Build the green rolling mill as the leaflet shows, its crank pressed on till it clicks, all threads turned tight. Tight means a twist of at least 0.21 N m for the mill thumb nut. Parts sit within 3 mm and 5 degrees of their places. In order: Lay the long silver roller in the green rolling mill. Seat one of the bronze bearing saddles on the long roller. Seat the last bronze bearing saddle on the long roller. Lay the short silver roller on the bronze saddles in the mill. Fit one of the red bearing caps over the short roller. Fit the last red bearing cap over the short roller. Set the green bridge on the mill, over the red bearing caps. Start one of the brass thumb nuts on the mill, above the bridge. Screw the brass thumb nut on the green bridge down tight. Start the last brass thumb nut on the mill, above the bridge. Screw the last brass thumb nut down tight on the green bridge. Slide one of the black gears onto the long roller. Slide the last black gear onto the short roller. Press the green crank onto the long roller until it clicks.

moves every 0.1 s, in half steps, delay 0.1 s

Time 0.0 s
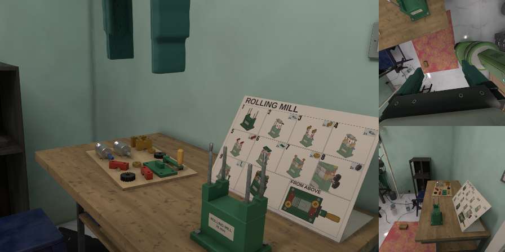C513 R491501328502599510556507418094e413453351

hold
B501500499
B503500498
B507499495
B511499493
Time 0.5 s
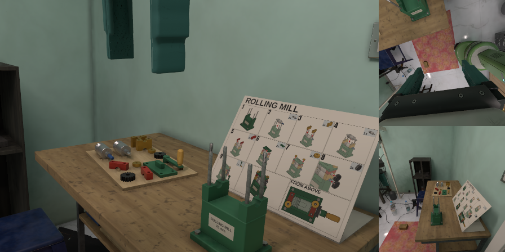C513 R491501329502599510556507417094e413453352

B514498490
B517498488
B521498485
B524497483
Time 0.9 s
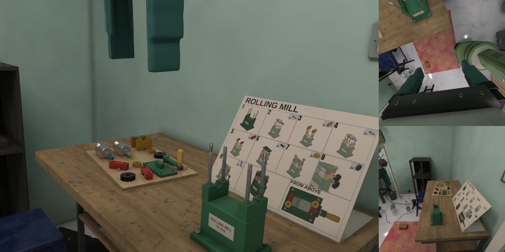C513 R490501334502599510553507415094e413453360

B527497482
B529496480
B532496477
B535496476
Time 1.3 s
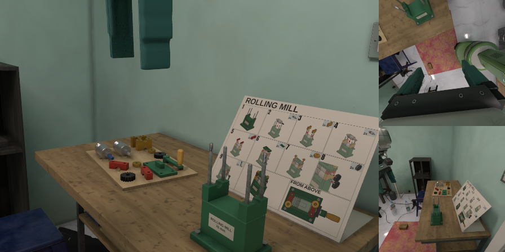C513 R488501342503599510547507412094e413453373

B537496474
B538495473
B540494472
B542494471
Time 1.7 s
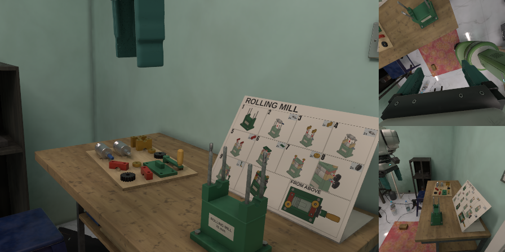C513 R486501352504599510541507409094e413453385

B543495470
B543495470
B544494469
B545494469
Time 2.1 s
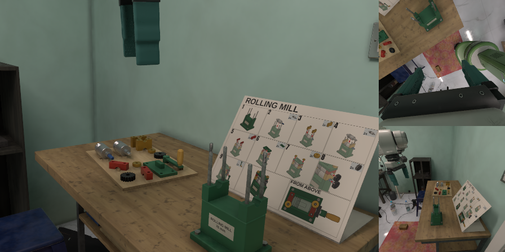C513 R485501364505599509533507406094e416453404

B545494469
B544494469
B543495469
B543495470
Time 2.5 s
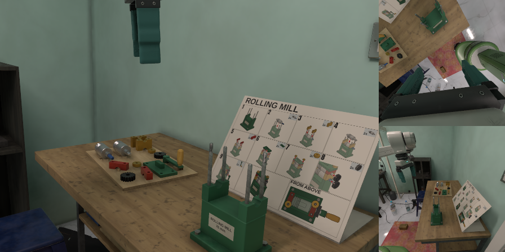C513 R486501377505599509523507403094e420453424

B542495471
B540494472
B539495473
B537496474
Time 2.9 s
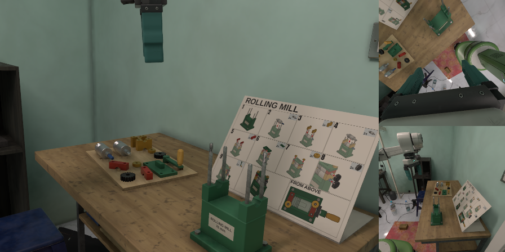C513 R488501391506599508514507401094e428453445

B535496475
B532496477
B530496479
B527496481
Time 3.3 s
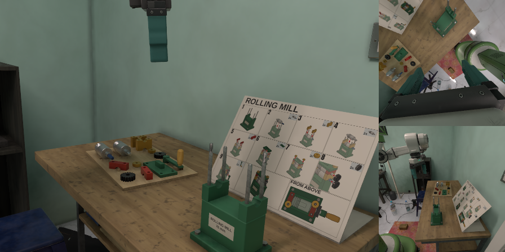C513 R489501399507599508508507401094e432453456

B524497483
B521498486
B518498488
B515498490
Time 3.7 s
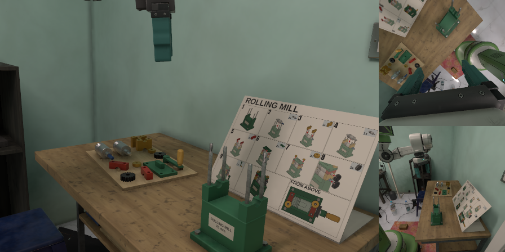C513 R491501406507599507503507400094e437453466

B511499492
B507499494
B504500497
hold
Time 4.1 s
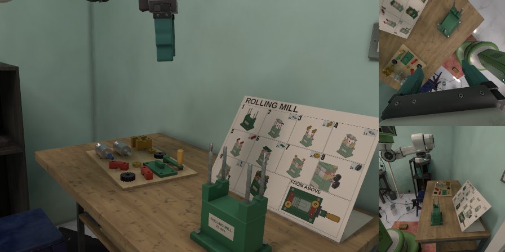C513 R492501408507599507501507400094e440453470

hold
hold
hold
hold
R492500512500500500463
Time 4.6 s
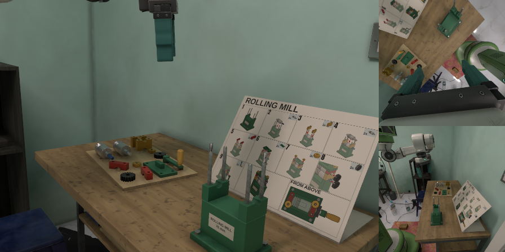C513 R492501408507599507501507400094e440453470

R483502528
R471506549500498500500
R463510567502494498500
R453512588505482493500e402508541
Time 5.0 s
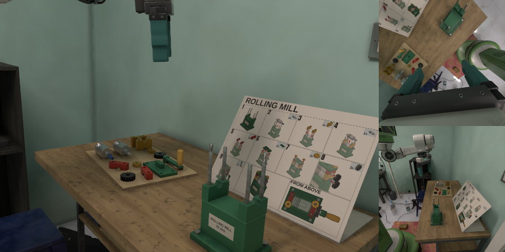C513 R489502414507599507501507400091e434455474

R446514601510472488500e385504538
R445516608514464481500e374502533
R447518607517458474500
R449518605518456470500
